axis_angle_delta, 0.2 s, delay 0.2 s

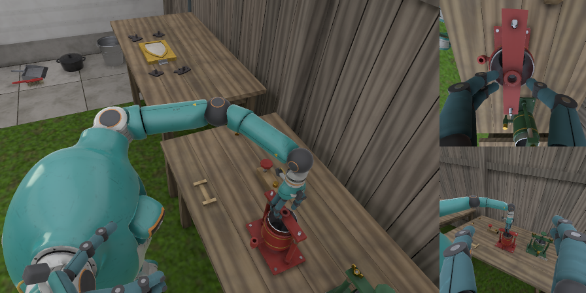R 186 -253 1336, 77 63 -10, 64 -74 21, 126, tips 0 -75 146, 12 74 147, -12 74 147. L 589 68 967, 3 -2 -100, 94 34 3, 46, tips 0 31 146, 12 -31 147, -12 -31 147. Base. Camera 295 -479 1794, 8 71 -70, 100 -6 5

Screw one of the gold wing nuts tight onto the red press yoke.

right position: -0.1 0.0 0.1; rotation: 0.26 -0.96 -0.06 0.1
left position: -0.1 0.1 4.4; rotation: -0.27 -0.96 0.00 25.6; gripper: 5.1; thumb: 0.0 0.3 0.0; index: 0.0 -0.2 0.0; middle: 0.0 -0.3 0.0
base: 0.0 0.0 0.0
